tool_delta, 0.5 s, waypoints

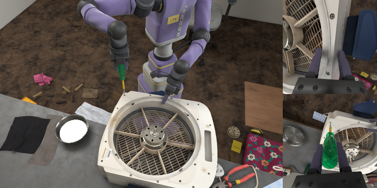R -82 618 628, 0 100 0, 99 0 14, 27. L 108 805 607, -36 88 -32, 24 41 88, 33. Camera 1636, 0 78 62, 100 0 0

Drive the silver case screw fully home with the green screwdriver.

R499496500500500453473 L499500501501500500467
